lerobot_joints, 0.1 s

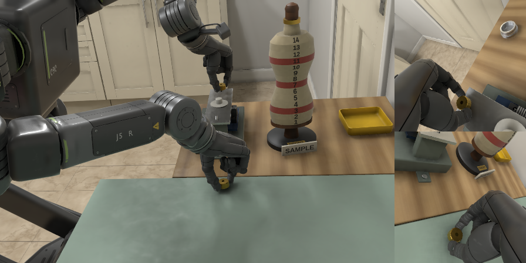R joints 92 66 -96 112 80 -42 4, 491 -228 18, 0 1 -100, 72 70 0, 9, tips 15 29 124, 15 62 126, 6 44 65, -10 43 58, -21 41 53. L joints 117 13 -109 105 82 -102 145, 475 68 100, 1 0 -100, -54 -84 -1, 7, tips 14 -31 124, 16 -63 125, 6 -43 66, -10 -41 59, -21 -40 53. Torso joints 182. Base. Camera 560 -923 518, -14 87 -48, 99 10 -10
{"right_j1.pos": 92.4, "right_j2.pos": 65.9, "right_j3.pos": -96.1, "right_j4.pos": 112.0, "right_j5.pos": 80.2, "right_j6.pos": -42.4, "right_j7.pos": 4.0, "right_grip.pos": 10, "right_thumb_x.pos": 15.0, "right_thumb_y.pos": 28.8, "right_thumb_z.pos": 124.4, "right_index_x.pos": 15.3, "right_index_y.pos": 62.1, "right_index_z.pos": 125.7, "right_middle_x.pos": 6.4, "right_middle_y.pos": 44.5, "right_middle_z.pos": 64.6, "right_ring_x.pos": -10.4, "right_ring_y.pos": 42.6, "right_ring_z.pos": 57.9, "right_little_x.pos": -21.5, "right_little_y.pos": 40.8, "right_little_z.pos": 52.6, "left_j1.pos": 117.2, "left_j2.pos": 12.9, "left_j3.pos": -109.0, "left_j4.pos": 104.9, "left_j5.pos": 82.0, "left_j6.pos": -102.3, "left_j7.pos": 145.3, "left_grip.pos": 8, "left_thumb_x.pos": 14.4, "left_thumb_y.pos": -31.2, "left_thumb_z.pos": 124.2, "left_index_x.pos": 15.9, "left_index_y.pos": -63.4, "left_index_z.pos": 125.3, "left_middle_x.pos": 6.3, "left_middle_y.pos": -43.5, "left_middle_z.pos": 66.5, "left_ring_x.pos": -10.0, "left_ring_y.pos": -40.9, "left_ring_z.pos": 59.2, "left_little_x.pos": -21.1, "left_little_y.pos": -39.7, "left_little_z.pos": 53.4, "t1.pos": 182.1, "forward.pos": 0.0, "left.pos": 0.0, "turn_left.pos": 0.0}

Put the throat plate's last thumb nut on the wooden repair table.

{"right_j1.pos": 91.8, "right_j2.pos": 65.7, "right_j3.pos": -96.2, "right_j4.pos": 111.9, "right_j5.pos": 79.5, "right_j6.pos": -41.9, "right_j7.pos": 4.1, "right_grip.pos": 8, "right_thumb_x.pos": 15.6, "right_thumb_y.pos": 28.7, "right_thumb_z.pos": 124.5, "right_index_x.pos": 15.3, "right_index_y.pos": 62.1, "right_index_z.pos": 125.7, "right_middle_x.pos": 6.4, "right_middle_y.pos": 44.6, "right_middle_z.pos": 64.9, "right_ring_x.pos": -10.4, "right_ring_y.pos": 42.6, "right_ring_z.pos": 56.8, "right_little_x.pos": -21.0, "right_little_y.pos": 40.8, "right_little_z.pos": 52.8, "left_j1.pos": 117.0, "left_j2.pos": 12.4, "left_j3.pos": -108.7, "left_j4.pos": 103.5, "left_j5.pos": 83.3, "left_j6.pos": -103.1, "left_j7.pos": 145.7, "left_grip.pos": 0, "left_thumb_x.pos": 16.9, "left_thumb_y.pos": -43.9, "left_thumb_z.pos": 120.8, "left_index_x.pos": 17.8, "left_index_y.pos": -49.0, "left_index_z.pos": 120.6, "left_middle_x.pos": 6.3, "left_middle_y.pos": -43.5, "left_middle_z.pos": 64.9, "left_ring_x.pos": -10.0, "left_ring_y.pos": -41.5, "left_ring_z.pos": 57.5, "left_little_x.pos": -21.1, "left_little_y.pos": -40.6, "left_little_z.pos": 51.8, "t1.pos": 182.2, "forward.pos": 0.1, "left.pos": 0.0, "turn_left.pos": 0.0}
